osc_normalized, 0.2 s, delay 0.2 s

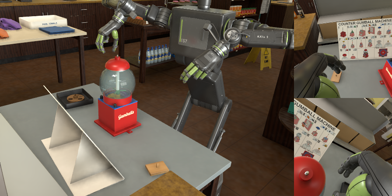R 422 -274 376, 1 1 -100, 91 -41 1, 37, tips 15 21 124, 24 72 125, 6 73 125, -10 40 66, -22 39 60. L 379 146 341, -1 -51 -86, -100 0 1, 70, tips 15 -5 125, 24 -89 125, 6 -89 125, -10 -41 66, -21 -39 60. Base. Camera 1319 616 722, -73 -53 -43, -60 80 5

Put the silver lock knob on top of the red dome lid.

[-0.139, -0.165, -0.256, 0.006, 0.002, -0.079, 0.23, 0.000, 0.000, 0.000, 0.000, 0.000, 0.000, 0.000, 0.000, 0.000, 0.000, 0.000, 0.000, 0.000, 0.000, 0.000, 0.000, 0.000, 0.000, 0.000, 0.000, 0.000, -0.45, 0.000, 0.000, 0.000, 0.000, 0.000, 0.000, 0.000, 0.000, 0.000, 0.000, 0.000, 0.000, 0.000, 0.000, 0.000, 0.000, 0.000, 0.000]
